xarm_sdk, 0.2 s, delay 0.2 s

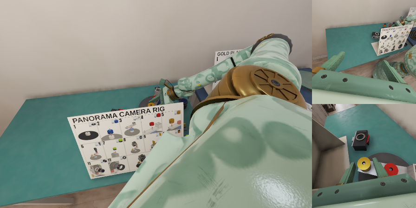R 348 -379 113, 61 49 -62, 62 -78 -1, 51. L 490 312 411, 23 -72 -65, -96 -29 -2, 110. Base. Head -54 50. Camera 93 -62 621, 37 -52 -77, -81 -58 0
right.set_servo_cartesian([348.1, -378.6, 112.5, -179.4, -51.3, 38.1])
right.set_gripper_position(394)
left.set_servo_cartesian([490.0, 311.5, 410.6, -178.0, -49.5, -75.0])
left.set_gripper_position(850)
base.move(0.0, 0.0, 0.0)
head.move(-54.3, 50.5)

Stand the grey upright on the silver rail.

right.set_servo_cartesian([342.5, -384.1, 119.1, -179.3, -51.4, 38.1])
left.set_servo_cartesian([490.2, 311.5, 410.5, -178.0, -49.5, -74.9])
base.move(0.0, -0.3, 0.0)
